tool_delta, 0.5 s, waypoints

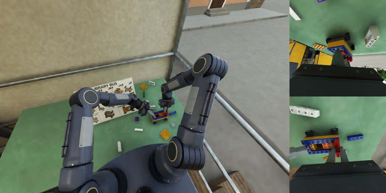R 170 719 417, 8 97 -24, 95 0 30, 15. L 58 726 390, 69 71 -15, 22 -1 97, 0. Base. Camera 804, 0 79 62, 100 0 0

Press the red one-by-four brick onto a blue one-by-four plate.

R502500507500500500485 L502500502 B500500500
